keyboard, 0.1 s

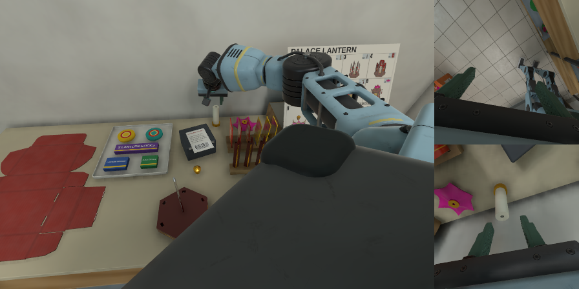R -13 478 707, 2 91 42, -100 1 3, 50. L -433 245 -216, -1 100 0, 71 0 71, 110. Base. Head -45 46. Camera 1392, 0 72 69, 100 0 0

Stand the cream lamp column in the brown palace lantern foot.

-
